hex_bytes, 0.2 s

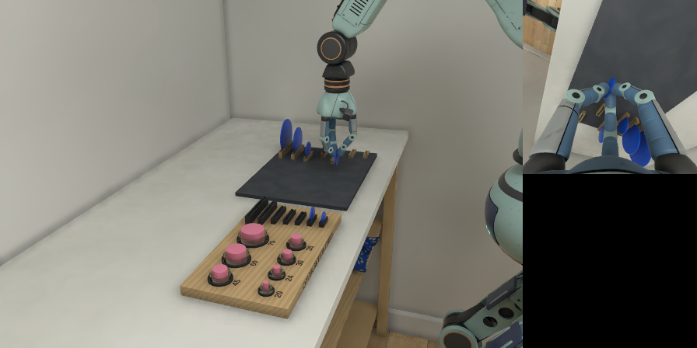R 167 425 1177, 1 100 1, -93 0 38, 3, tips 0 -9 148, 7 6 147, -8 6 147. Base. Camera 504, -2 38 93, 100 4 0

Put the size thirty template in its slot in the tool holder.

A488147D8800800800FF6800800800800800800800800800800800800
